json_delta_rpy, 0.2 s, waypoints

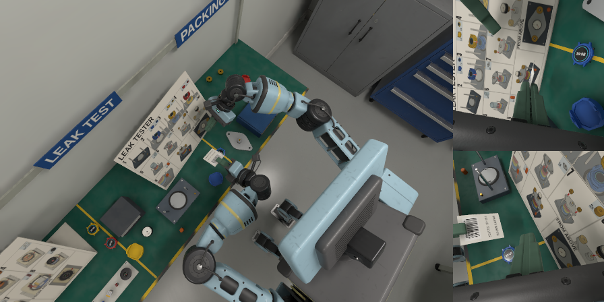R 691 -72 177, 9 60 -79, 99 -14 1, 0. L 573 -2 147, 87 0 -49, -49 0 -87, 0. Base. Camera 479 154 1003, 11 -23 -97, -78 -63 6

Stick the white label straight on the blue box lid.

{"right": {"position": {"x": -0.1, "y": -0.7, "z": -0.2}, "rotation": {"roll": 0.1, "pitch": 0.0, "yaw": 0.0}}, "left": {"position": {"x": -0.1, "y": -0.9, "z": 0.0}, "rotation": {"roll": 0.1, "pitch": 0.0, "yaw": 0.0}}, "base": {"forward": -1.0, "left": -14.6, "turn_left": 0.0}}
